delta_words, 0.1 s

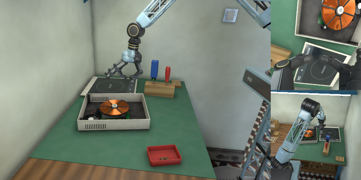R -27 418 1033, -13 99 -6, -96 -14 -24, 14, tips 0 -20 158, 30 125 157, 0 17 160, -30 125 157. Base. Camera 557, 2 43 90, 100 -4 0

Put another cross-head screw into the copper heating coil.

R right 11 up 28 away 51 ccw 1 tipright 1 open 1t500500500i500500500m500500500r500499501 B500500500
